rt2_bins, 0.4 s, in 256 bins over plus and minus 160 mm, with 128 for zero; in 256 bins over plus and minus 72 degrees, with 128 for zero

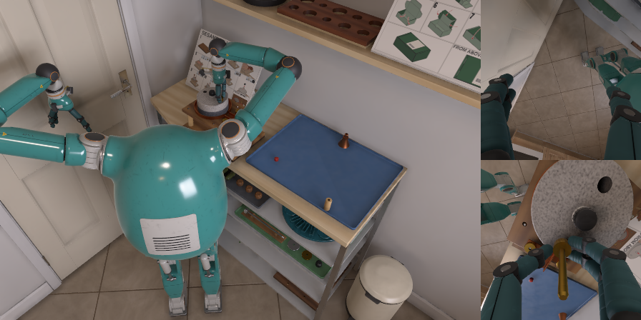R 408 -209 211, 0 0 -100, 98 -22 0, 21, tips 0 -20 145, 12 18 147, -12 19 146. L 251 378 239, 0 -1 -100, -35 -94 1, 126, tips 0 75 145, 12 -74 147, -12 -74 147. Base. Camera -903 -156 1198, 68 -7 -73, -11 -99 0

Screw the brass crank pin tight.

0 128 128 129 128 128 126 252 128 140 123 128 117 125 128 118 125 128 128 128 128 128 128 0 128 128 128 128 128 128 128 128 128 128 128 128
